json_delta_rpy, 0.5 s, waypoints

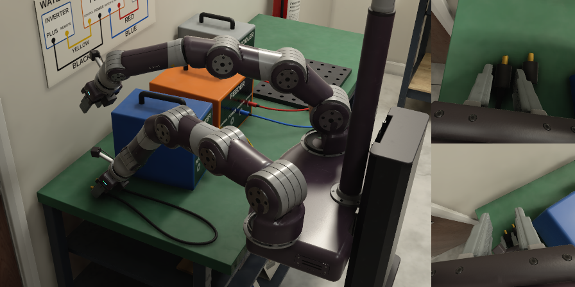R 709 -28 1176, 61 -18 -77, -30 -95 -2, 36. L 687 2 898, 63 -5 -77, -7 -100 1, 33. Base. Camera -247 1126 2019, 36 -75 -55, -90 -44 2

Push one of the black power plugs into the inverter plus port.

{"right": {"position": {"x": 0.0, "y": 0.1, "z": 0.1}, "rotation": {"roll": 0.0, "pitch": 0.0, "yaw": 0.1}, "grip": 0.34}, "left": {"position": {"x": -0.7, "y": 1.7, "z": -1.2}, "rotation": {"roll": -0.2, "pitch": 0.3, "yaw": 0.0}, "grip": 0.00}}
